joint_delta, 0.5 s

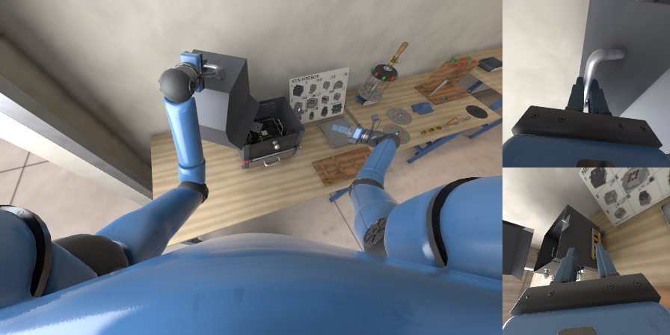R joints 44 36 51 70 -85 131, 644 -463 260, 70 63 -35, 32 -71 -63, 36. L joints -9 32 123 -2 -83 86, 682 127 570, 94 -11 -33, -31 12 -94, 14. Torso joints 718. Base. Camera 101 -3 905, 47 -3 -88, -6 -100 0

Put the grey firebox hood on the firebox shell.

R502495510501496502500 L268583328066495738486 T501 B500500500
